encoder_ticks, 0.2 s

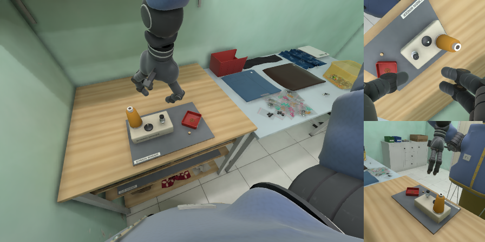R joints 135 30 -103 141 -65 13 149, 519 -25 228, 29 13 -95, 53 80 27, 59, tips 0 -41 167, 15 41 169, -15 40 169. Torso joints 516. Camera 128 -22 546, 61 -14 -78, -23 -97 0
3585,2384,877,3652,1311,2201,3742,59,0,-41,167,15,41,169,-15,40,169,516

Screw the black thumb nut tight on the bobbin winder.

3588,2385,880,3648,1309,2209,3735,60,0,-42,168,15,40,169,-15,40,169,516
